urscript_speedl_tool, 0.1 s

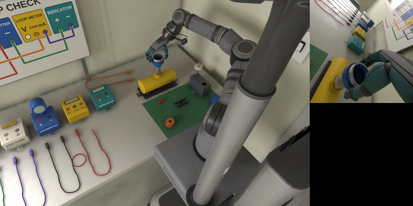R 17 687 848, 1 100 2, -97 1 -24, 66, tips 13 0 105, 18 79 106, 3 79 106. Base. Camera 882, 0 77 64, 100 0 0

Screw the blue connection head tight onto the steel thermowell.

speedl(in_tool([0.000, -0.003, 0.004, -0.05, -0.02, -1.55]), a=5)
rq_move(64)
set_thumb([0.000, 0.052, 0.000])
set_index([-0.010, -0.031, 0.000])
set_middle([0.000, -0.052, 0.000])
set_base([0.000, 0.000, 0.00])
